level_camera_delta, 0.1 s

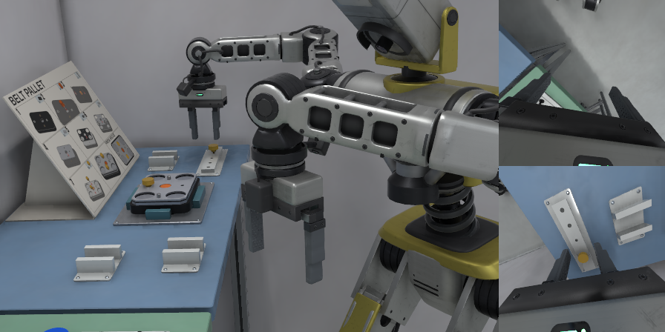R -134 446 1605, 0 100 0, -97 0 23, 45. L 23 391 788, 0 100 0, 59 0 -81, 110. Base. Camera 1373, -2 32 95, 100 5 0

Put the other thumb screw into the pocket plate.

R510508524500482500500 L500500500 B500500500
